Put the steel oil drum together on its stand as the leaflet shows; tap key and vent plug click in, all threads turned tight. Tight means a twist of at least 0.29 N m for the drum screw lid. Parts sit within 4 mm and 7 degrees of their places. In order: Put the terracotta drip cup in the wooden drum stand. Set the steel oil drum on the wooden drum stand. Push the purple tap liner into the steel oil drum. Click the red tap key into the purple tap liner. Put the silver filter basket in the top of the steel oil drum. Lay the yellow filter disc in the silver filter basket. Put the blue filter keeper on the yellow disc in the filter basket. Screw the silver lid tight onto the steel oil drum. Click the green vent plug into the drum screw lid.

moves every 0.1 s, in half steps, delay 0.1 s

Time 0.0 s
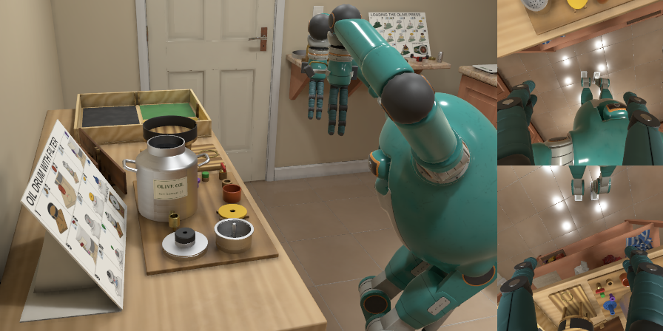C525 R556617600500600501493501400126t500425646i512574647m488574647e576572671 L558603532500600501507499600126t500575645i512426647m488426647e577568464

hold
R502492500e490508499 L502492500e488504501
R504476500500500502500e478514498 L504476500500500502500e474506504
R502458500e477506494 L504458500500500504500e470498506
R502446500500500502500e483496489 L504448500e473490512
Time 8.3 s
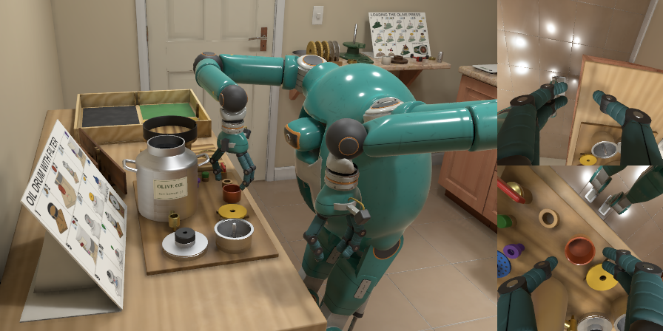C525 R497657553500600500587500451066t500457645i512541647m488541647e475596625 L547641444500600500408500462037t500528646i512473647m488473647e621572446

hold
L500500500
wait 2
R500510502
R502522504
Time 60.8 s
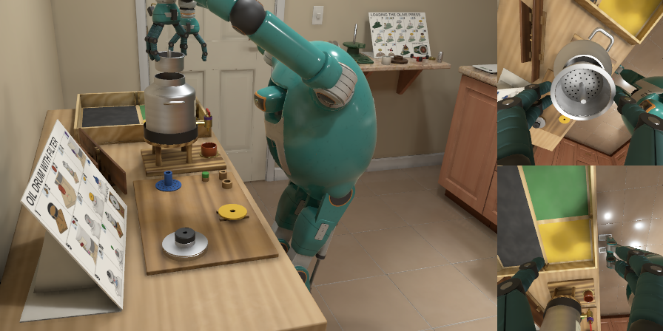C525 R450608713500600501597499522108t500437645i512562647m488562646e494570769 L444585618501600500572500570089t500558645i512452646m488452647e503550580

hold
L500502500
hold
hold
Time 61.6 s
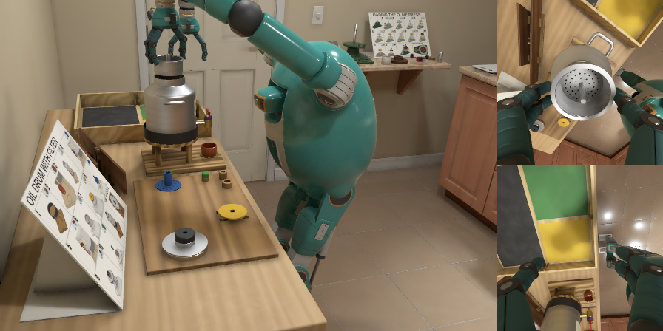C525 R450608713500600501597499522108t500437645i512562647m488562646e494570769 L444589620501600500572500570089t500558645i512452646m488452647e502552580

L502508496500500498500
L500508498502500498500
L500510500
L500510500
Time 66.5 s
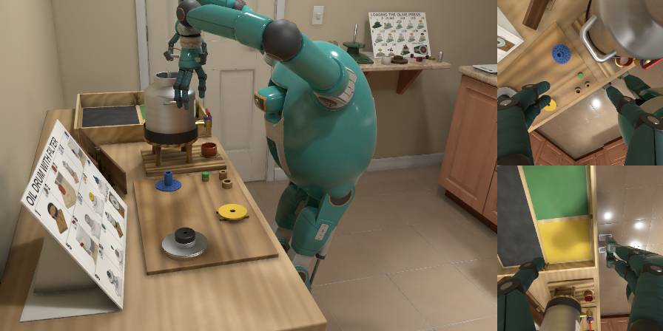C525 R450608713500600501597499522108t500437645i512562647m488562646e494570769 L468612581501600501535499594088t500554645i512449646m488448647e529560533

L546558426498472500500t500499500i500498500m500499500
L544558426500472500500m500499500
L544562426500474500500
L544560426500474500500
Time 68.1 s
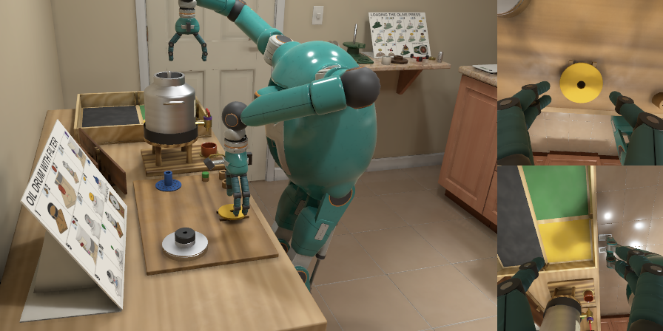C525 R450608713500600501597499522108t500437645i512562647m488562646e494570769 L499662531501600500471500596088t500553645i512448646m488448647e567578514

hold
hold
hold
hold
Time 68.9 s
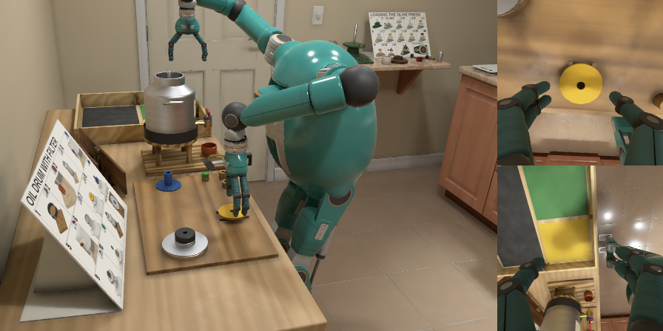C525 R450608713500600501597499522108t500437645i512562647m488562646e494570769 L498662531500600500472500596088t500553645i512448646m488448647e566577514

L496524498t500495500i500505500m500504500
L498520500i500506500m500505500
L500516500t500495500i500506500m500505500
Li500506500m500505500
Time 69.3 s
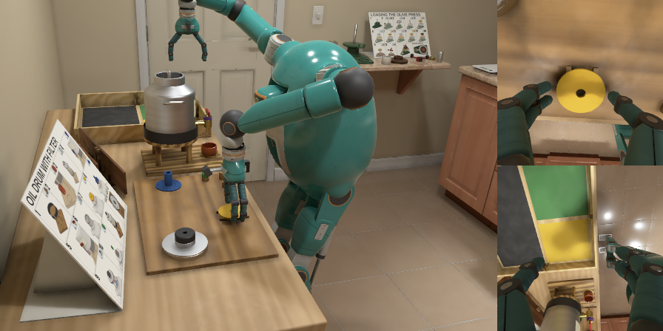C525 R450608713500600501597499522108t500437645i512562647m488562646e494570769 L497667531500600500472500596081t500550645i512451646m488451647e563578514

Li500506500m500505500
L498500500t500498500i500505500m500505500
Lt500497500i500505500m500505500
Lt500501500i500500501m500505500
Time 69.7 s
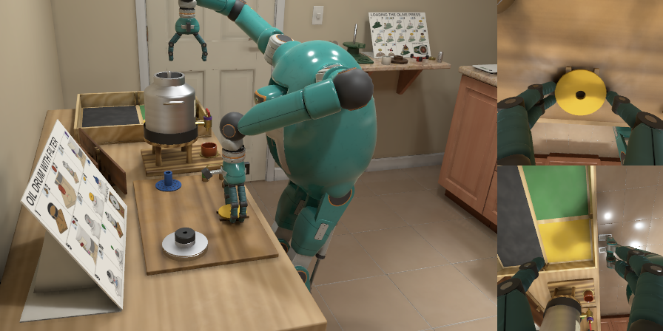C525 R450608713500600501597500522108t500437645i512562647m488562646e494570769 L497668531500600500472500596074t500548645i512457646m488456647e563579514

Lt500499500i500501500m500501500
Lt500495500i500504500m500502500
Lt500490500i500507500m500505500
L500496500t500488499i500508499m500507499
L500472500
L498442502i500509499m500509499
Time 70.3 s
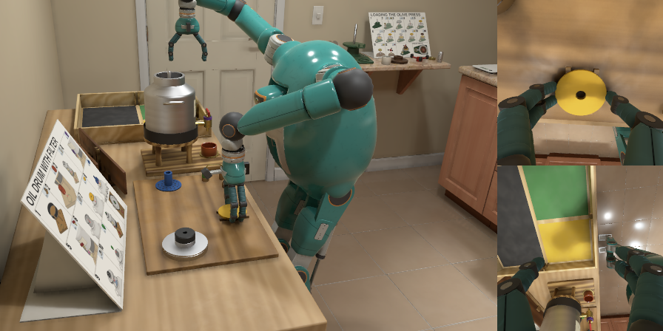C525 R450608713500600501597499522108t500437645i512562647m488562646e494570769 L497667531501600500472500596070t500546645i512459647m488458647e564578514

L495414510i500510499
L491400517
L484398527
L479400536
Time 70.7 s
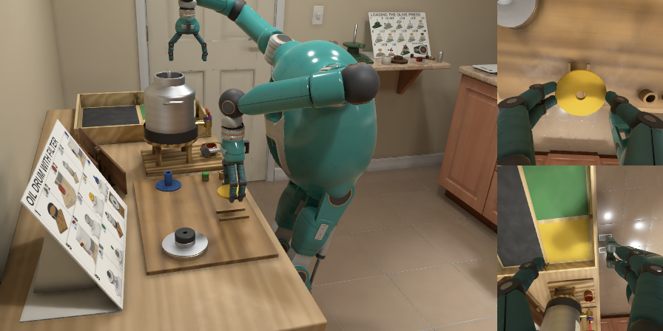C525 R450608713500600501597500522108t500437645i512562647m488562646e494570769 L496651533500600500472500596070t500546645i512459646m488459646e566575515

Re500500498 L472406546e469470513
L466410555e455466518
L463418563
L461424567
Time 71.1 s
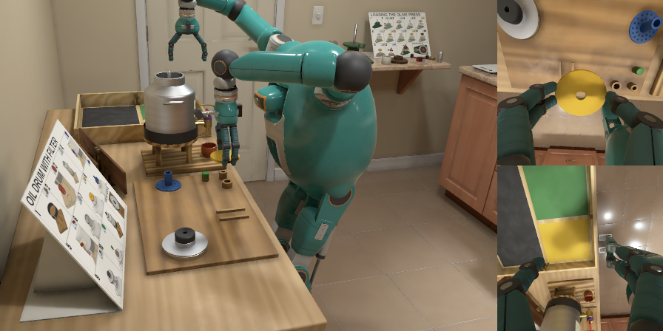C525 R450608713500600501597499522108t500437645i512562647m488562646e494570769 L490630543500600500472500596070t500546645i512459646m488459646e560569517

L458430572
L456438576500500500500
L452442580e429462542
L450446582e430460550
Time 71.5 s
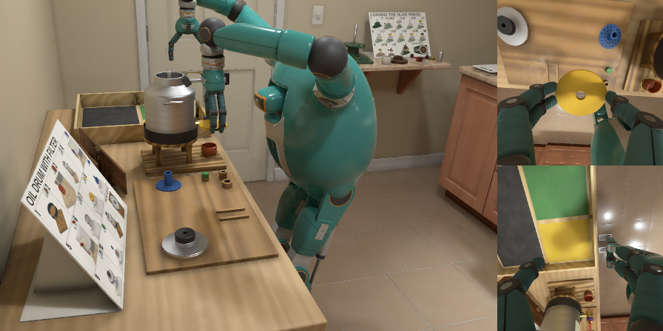C525 R450608713500600501597500522108t500437645i512562647m488562646e494570769 L481614558500600500472500596070t500546645i512459646m488459646e546562523

L451452584
L449454586
L449456586
L449460586
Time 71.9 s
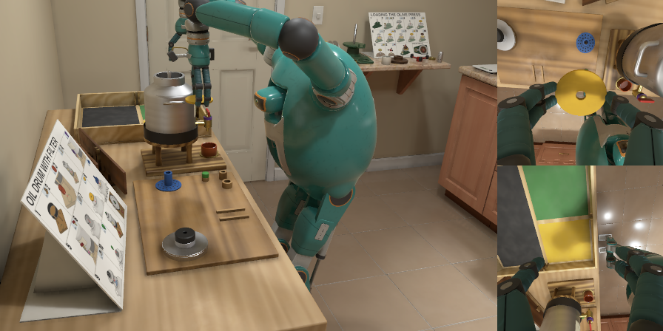C525 R450608713500600501597499522108t500437645i512562647m488562646e494570769 L469602579500600500471500596070t500546645i512459646m488459646e527553539

L447462589e440476577
L447462589e445476585
L447464589
L447470591
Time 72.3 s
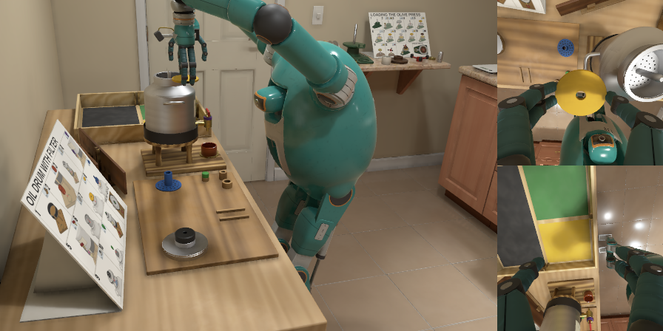C525 R450608713500600501597500522108t500437645i512562647m488562646e494570769 L457593599501600500471500596070t500546645i512459646m488459646e514549557

L449478588
L452488580
L464508557
L479520534
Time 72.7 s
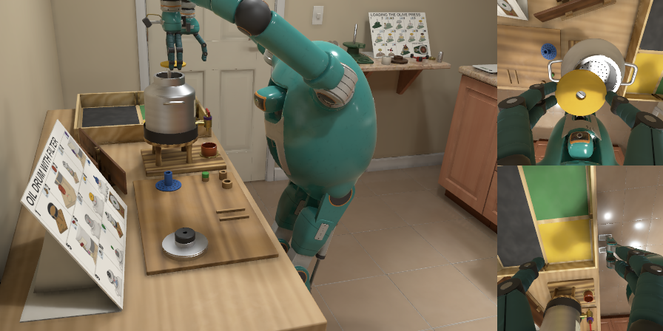C525 R450608713500600501597499522108t500437645i512562647m488562646e494570769 L447589615501600500472500596070t500546645i512459646m488459646e506549573

L491518513500500502500
L498508502
hold
hold
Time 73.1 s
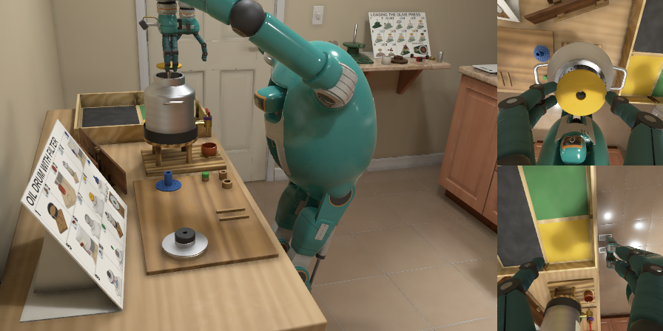C525 R450608713500600501597499522108t500437645i512562647m488562646e494570769 L445593620500600500472500596070t500546645i512459646m488459646e504551577

hold
L500504498
L500508498
L500508498
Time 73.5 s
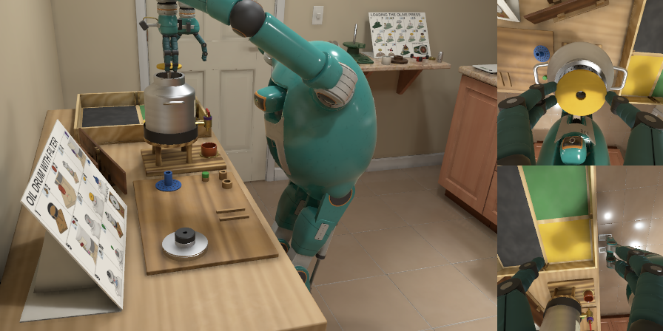C525 R450608713500600501597499522108t500437645i512562647m488562646e494570769 L445593620500600500472500596070t500546645i512459646m488459646e503551576

L500508500
L500510500
L500510500
L500508498500500498500
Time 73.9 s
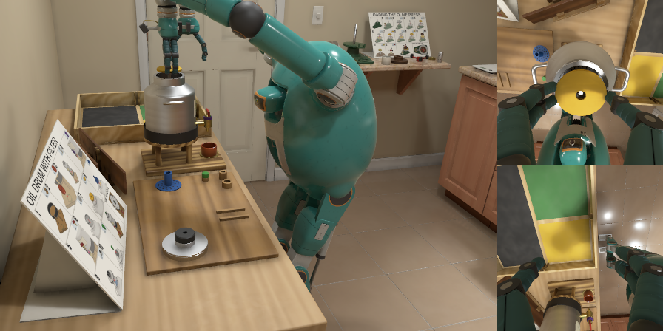C525 R450608713500600501597499522108t500437645i512562647m488562646e494570769 L445596620500600500472500596070t500546645i512459646m488459646e503552576

L500508500
L500510500
L500510500
L500508500
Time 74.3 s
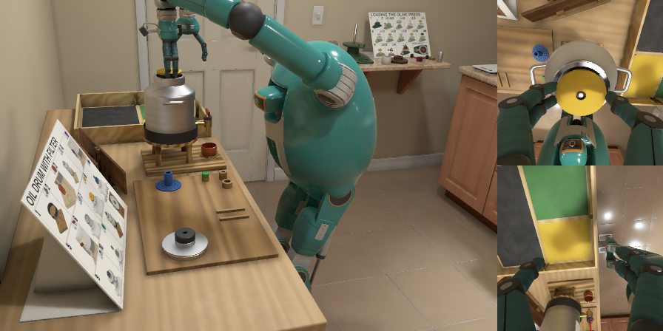C525 R450608713500600501597499522108t500437645i512562647m488562646e494570769 L445597620501600500472500596070t500546645i512459646m488459646e503553576

L500504500
hold
hold
L500502500500498500500t500494500i500504500m500504500
Lt500499500i500500501m500500501
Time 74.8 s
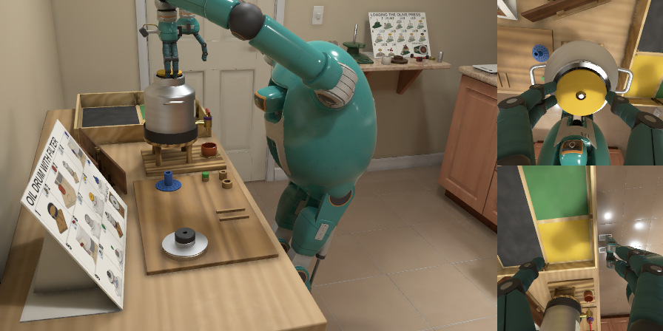C525 R450608713500600501597499522108t500437645i512562647m488562646e494570769 L445598619501600500471501596070t500546645i512459646m488459646e503553575

Lt500501500i500498500m500498500
L500502500500502500500t500503500i500497500m500497500
Lt500504500i500496500m500496500
Lt500506500i500491500m500491500
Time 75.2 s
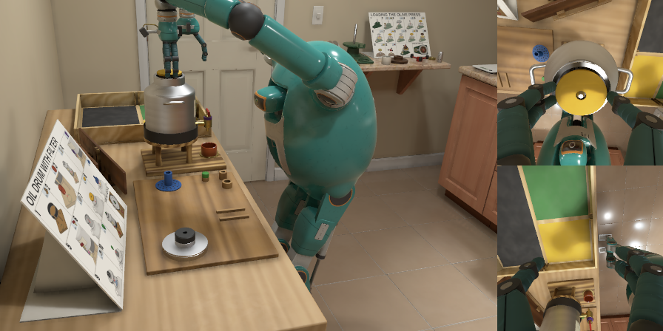C525 R450608713500600501597499522108t500437645i512562647m488562646e494570769 L445598620501600499472501596075t500549645i512457646m488457647e503553576

Li500490500m500490500
Lt500502500m500494500
L500494500i500498500m500499500
L500472500t500498500
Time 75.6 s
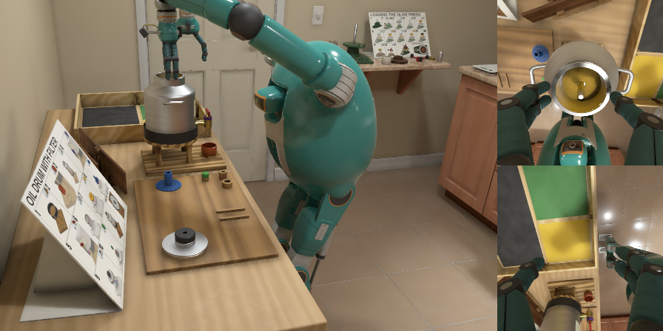C525 R450608713500600501597499522108t500437645i512562647m488562646e494570769 L445598619501600499472501596088t500554645i512448647m488448647e503553575

L504450494t500492500i500504500m500504500
L514440471500496500500t500487500i500512500m500512500
L523444442502494500500i500512500m500512500e531470465
L531464417502494500500i500512500m500512500
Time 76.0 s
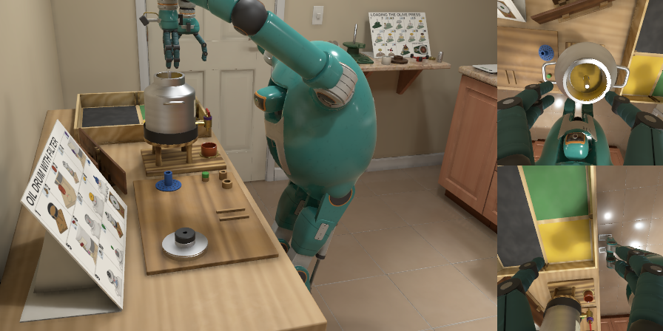C525 R450608713500600501597500522108t500437645i512562647m488562646e494570769 L446587615501600500470501595071t500544645i512455647m488455647e505550576

L535488407500494500500t500497500i500512500m500512500
L532502403500494500500t500495500i500512500m500512500
L528506401500494500500t500489500i500511500m500511500
L514508401500494500500t500488500i500505500m500505500
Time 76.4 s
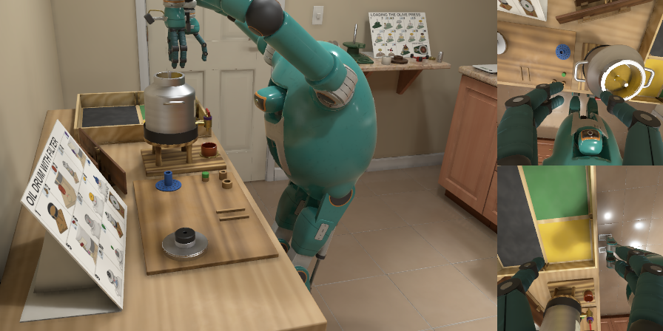C525 R450608713500600501597499522108t500437645i512562647m488562646e494570769 L454585595500600500466500594051t500538645i512469647m488469647e514547560

L498512404500492500500t500497500i500501500m500501500
L484540425500492498500t500498499i500505499m500505499
L476568452500492498500t500497500i500502500m500502500e498526476
L480590472498494500500t500497500m500502500
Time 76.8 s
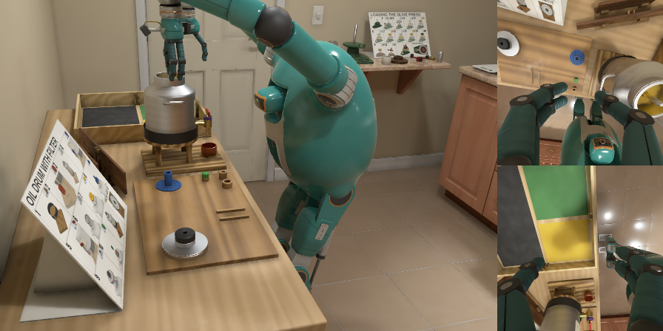C525 R450608713500600501597499522108t500437645i512562647m488562646e494570769 L452594576501600501460499592037t500529645i512475646m488475646e518553547

L487598485498494502500t500494499i500503499m500504499
L493602491500492502500t500500501i500501500m500501500
L496602494500492500500t500497499i500503499m500503499
L496602496500492500500t500500501i500499501m500498501
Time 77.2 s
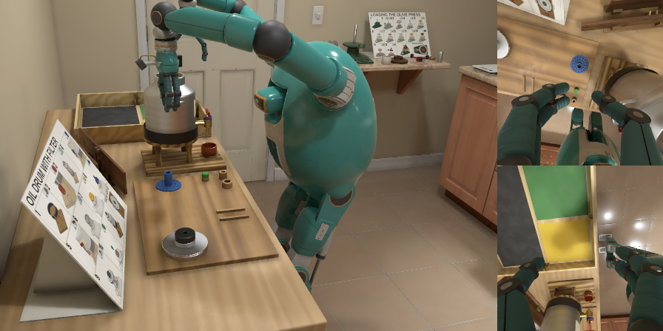C525 R450608713500600501597500522108t500437645i512562647m488562646e494570769 L450613573500600500456500590033t500526645i512476646m488477646e518559542

L496602498502494500500e493536485
L498602498502494500500e493532489
L500602498500494500500m500499500
L500598498500494502500
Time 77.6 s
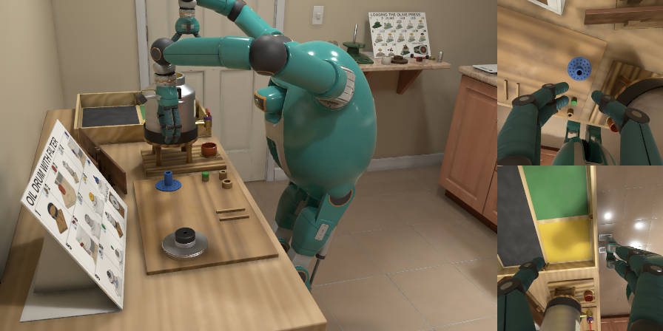C525 R450608713500600501597500522108t500437645i512562647m488562646e494570769 L449635573500600501451500587033t500526646i512475647m488476647e516567539

L498588500500494502500
L500570500
L500548500500498500500
L500524500
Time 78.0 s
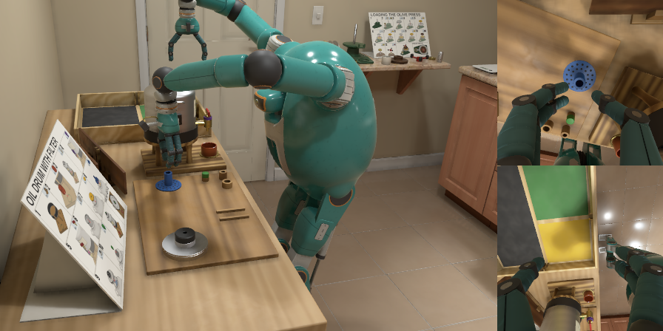C525 R450608713500600501597499522108t500437645i512562647m488562646e494570769 L449653572500600501448499586033t500526646i512475647m488475647e513575538

L500508500
L500502500
hold
hold
hold
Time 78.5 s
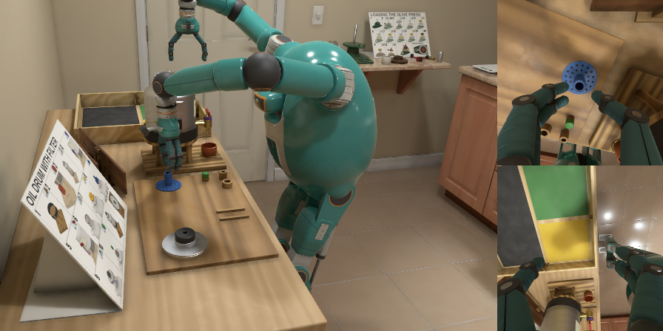C525 R450608713500600501597499522108t500437645i512562647m488562646e494570769 L449655572500600501448499585033t500526646i512475647m488475647e513576538

L496508500
L494518498
L494522498
L496522498t500495500i500505500m500505500
L498522500i500506500
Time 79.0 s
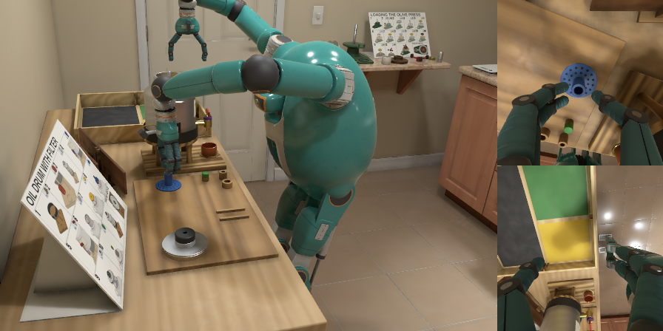C525 R450608713500600501597499522108t500437645i512562647m488562646e494570769 L448658572500600501448499585033t500526646i512475647m488475647e512578538

L500518500t500494500i500506500m500505500
Lt500494500i500506500m500505500
Lt500495500i500506500m500505500
L500500500t500494500i500506500m500505500
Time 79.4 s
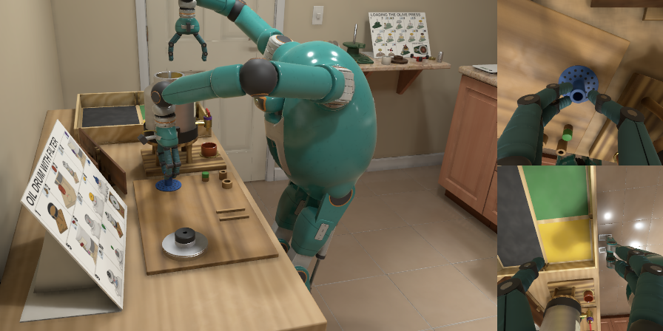C525 R450608713500600501597499522108t500437645i512562647m488562646e494570769 L448662572500600501448499585021t500519646i512482647m488481647e511580538

Lt500499500i500501500m500506500
Lt500495498i500504498m500503499
Lt500491496i500507497m500505497
Lt500489496i500508497m500506497
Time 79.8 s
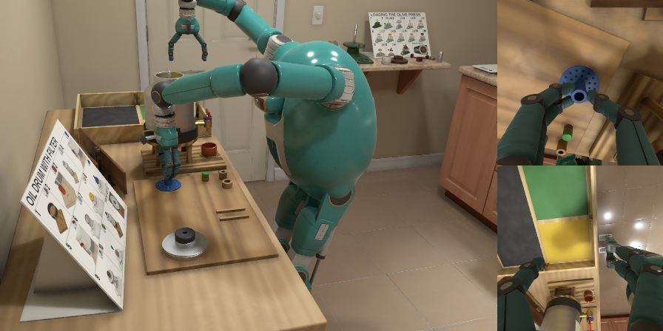C525 R450608713500600501597500522108t500437645i512562647m488562646e494570769 L448662572500600501448499585016t500518646i512484647m488484647e511580538

Lt500492497i500506498m500505498
L500494500t500492497m500506498
L500472500
L500444500
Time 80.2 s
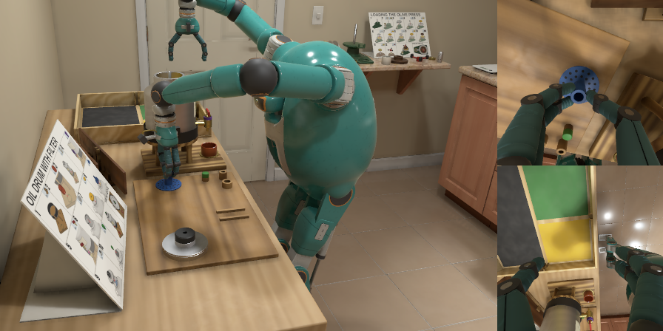C525 R450608713500600501597499522108t500437645i512562647m488562646e494570769 L448659572500600501448499585015t500516646i512485647m488484647e511579538

L500416502i500507498e512456505
L502400504t500491497
L500392504m500507498
L500392504t500491496i500507497
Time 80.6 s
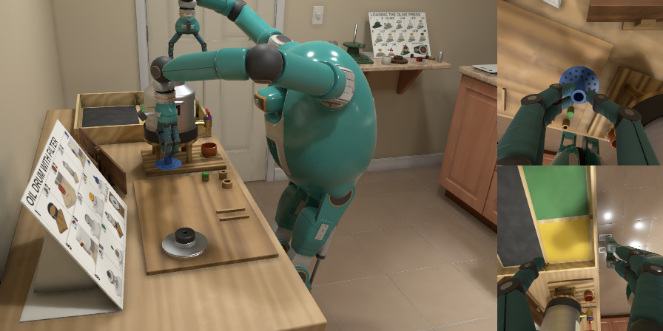C525 R450608713500600501597500522108t500437645i512562647m488562646e494570769 L448642573499600501448499585015t500516646i512485647m488484647e514572539

L502392506
L503392508
L503392512i500508497m500508497e506456524
L505394516e502454530
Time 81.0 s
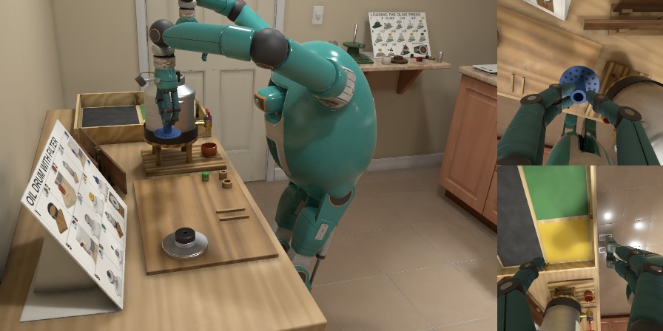C525 R450608713500600501597499522108t500437645i512562647m488562646e494570769 L449618574500600501448499585014t500516645i512485647m488484647e516563541

L508396521t500490496e503456532
L508398529
L514414547
L519426567498500500500m500508497
